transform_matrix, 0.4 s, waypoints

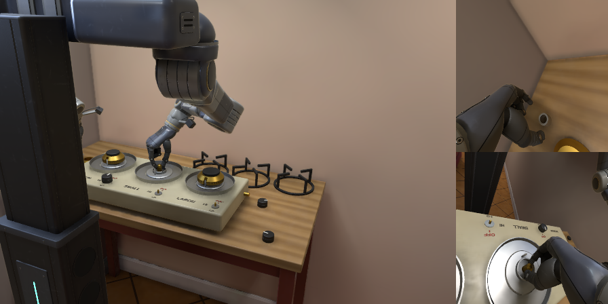R 446 92 111, 0 0 -100, -77 64 0, 4, tips 15 34 124, 16 61 125, 7 45 63, -10 43 56, -22 42 51. L 561 566 67, 0 0 -100, -64 -77 0, 39, tips 15 -9 124, 15 -84 126, 6 -44 74, -10 -40 66, -22 -40 59. Base. Camera -564 -544 637, 87 32 -37, 36 -93 3
right matrix: -0.643 -0.766 0.002 0.446 -0.766 0.643 0.004 0.092 -0.004 0.001 -1.000 0.111; gripper: 0.004; thumb: 0.015 0.034 0.124; index: 0.016 0.061 0.125; middle: 0.007 0.045 0.063; ring: -0.010 0.043 0.056; little: -0.022 0.042 0.051
left matrix: 0.770 -0.639 0.003 0.561 -0.639 -0.770 0.003 0.566 0.000 -0.004 -1.000 0.067; gripper: 0.039; thumb: 0.015 -0.009 0.124; index: 0.015 -0.084 0.126; middle: 0.006 -0.044 0.074; ring: -0.010 -0.040 0.066; little: -0.022 -0.040 0.059
base: 0.000 0.000 0.000

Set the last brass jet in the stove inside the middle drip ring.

right matrix: -0.920 -0.393 -0.001 0.446 -0.393 0.920 -0.006 0.091 0.003 -0.005 -1.000 0.108; gripper: 0.000; thumb: 0.017 0.051 0.118; index: 0.019 0.043 0.118; little: -0.021 0.041 0.051
left matrix: 0.769 -0.639 0.002 0.561 -0.639 -0.769 0.003 0.567 -0.001 -0.004 -1.000 0.066
